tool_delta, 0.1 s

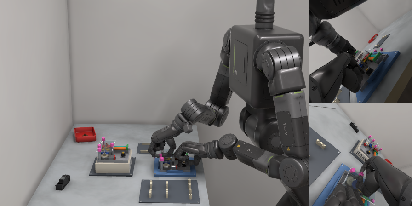R 22 714 1799, -7 99 12, -100 -7 2, 0, tips 18 36 105, 19 57 108, 6 45 63, -10 43 56, -22 42 51. L 94 732 1783, -54 82 17, 71 56 -43, 0, tips 21 -44 80, 18 -47 124, 6 -44 74, -10 -40 66, -22 -39 59. Base. Camera 762, 0 27 96, 100 0 0

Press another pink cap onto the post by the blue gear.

R500500498500500500501t500500499i500500499m500500500r500500500l500500501 L500500500t500500499i499500500m500500500r500500500l500500500 B500500500
